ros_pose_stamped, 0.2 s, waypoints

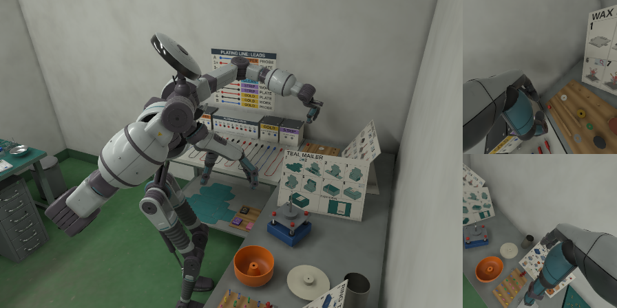R 348 -579 574, 1 0 -100, 100 0 1, 119, tips 21 -14 152, 30 130 154, 6 130 155. L 731 551 249, -8 5 -100, -50 -87 0, 14, tips 24 -34 133, 26 -82 135, 9 -55 92. Base. Camera 460 -1360 1127, -11 86 -51, 99 11 -3
right_pose: {position: {x: 0.3477, y: -0.5792, z: 0.5742}, orientation: {x: 0.707, y: 0.708, z: 0.004, w: 0.001}}
right_gripper: {position: 0.1190}
right_thumb: {thumb_x: 0.0213, thumb_y: -0.0136, thumb_z: 0.1519}
right_index: {index_x: 0.0299, index_y: 0.1296, index_z: 0.1536}
right_middle: {middle_x: 0.0058, middle_y: 0.1303, middle_z: 0.1545}
left_pose: {position: {x: 0.7311, y: 0.5509, z: 0.2487}, orientation: {x: -0.965, y: 0.259, z: 0.046, w: 0.012}}
left_gripper: {position: 0.0141}
left_thumb: {thumb_x: 0.0240, thumb_y: -0.0340, thumb_z: 0.1333}
left_index: {index_x: 0.0257, index_y: -0.0823, index_z: 0.1353}
left_middle: {middle_x: 0.0088, middle_y: -0.0547, middle_z: 0.0924}
base: {forward: 0.0000, left: 0.0000, turn_left: 0.000}

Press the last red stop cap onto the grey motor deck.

right_pose: {position: {x: 0.3480, y: -0.5792, z: 0.5739}, orientation: {x: 0.707, y: 0.708, z: 0.003, w: 0.001}}
right_thumb: {thumb_x: 0.0212, thumb_y: -0.0135, thumb_z: 0.1519}
right_index: {index_x: 0.0300, index_y: 0.1295, index_z: 0.1536}
right_middle: {middle_x: 0.0057, middle_y: 0.1302, middle_z: 0.1545}
left_pose: {position: {x: 0.7324, y: 0.6060, z: 0.2331}, orientation: {x: -0.970, y: 0.238, z: 0.047, w: 0.014}}
left_gripper: {position: 0.0145}
left_thumb: {thumb_x: 0.0240, thumb_y: -0.0335, thumb_z: 0.1334}
left_index: {index_x: 0.0256, index_y: -0.0816, index_z: 0.1353}
left_middle: {middle_x: 0.0088, middle_y: -0.0546, middle_z: 0.0917}
